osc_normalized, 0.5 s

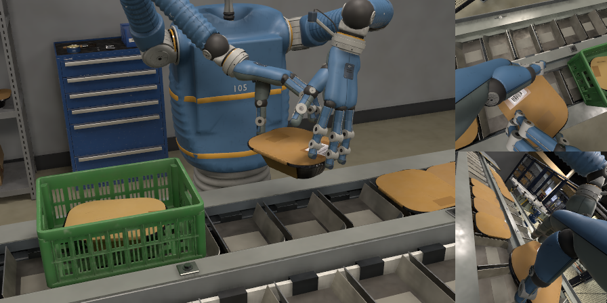R 640 -22 299, 37 17 -92, 56 75 36, 152, tips 23 -15 197, 37 163 200, 7 163 200, -22 163 194. L 740 -24 347, -56 -38 -74, -81 5 59, 61, tips 113 -139 138, 56 -213 171, 10 -240 168, -37 -225 162. Camera 2084 -663 876, -88 27 -39, 31 95 -3

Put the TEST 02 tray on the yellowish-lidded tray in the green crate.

[0.023, -0.715, 0.176, 0.031, -0.044, 0.078, -0.77, 0.027, 0.012, 0.001, 0.000, 0.000, 0.000, 0.000, 0.000, 0.000, 0.000, 0.000, 0.000, -0.022, -0.518, 0.227, -0.085, 0.116, 0.374, 0.40, 0.000, 0.000, 0.000, 0.000, 0.000, 0.000, 0.003, 0.005, 0.007, 0.001, -0.007, -0.003]
